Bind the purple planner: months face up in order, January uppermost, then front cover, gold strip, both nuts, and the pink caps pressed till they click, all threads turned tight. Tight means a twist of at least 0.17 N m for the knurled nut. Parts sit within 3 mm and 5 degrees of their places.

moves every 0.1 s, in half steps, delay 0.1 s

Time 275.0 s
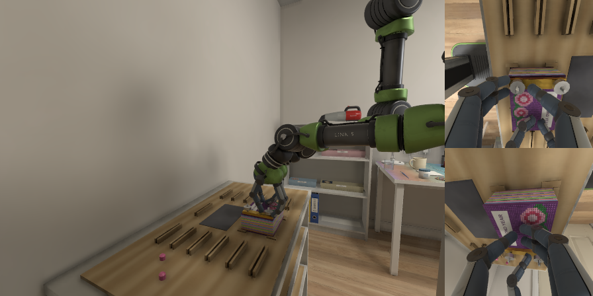C507 R538564424465590475585518450003t500489645i512510647m488510646e655493439 L535563401500600500417500556028t500523645i512477647m488478647e609492331

L498496496499460498500t500491497i500507498m500507498
L499496498498428501500t500491497i500507498m500507498
L502500499498398501500t500503501i500498501m500498501
Ri500517505 L502500499498378501500t500505502m500496501
L502500499500364500500t500505502i500496502m500495501
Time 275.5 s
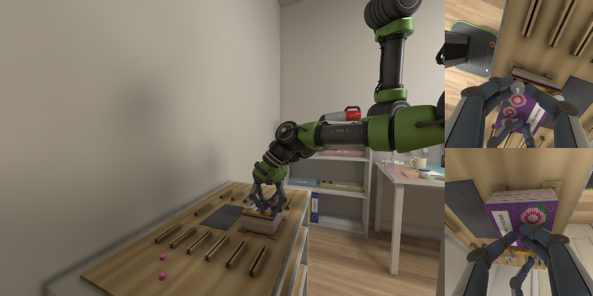C507 R538564424465590475585518450004t500489645i512511646m488510646e655493439 L535563400501600499401501516020t500519645i512482646m488482646e607492332

L500498500499356503500t500503501m500498500
L501498502498354501500t500499500i500501500m500501500
L501498502498354501500t500495498i500504498m500505499
L501500502498390501500t500494500i500505500m500505500
L501500502497480499500t500499500i500501500m500501500
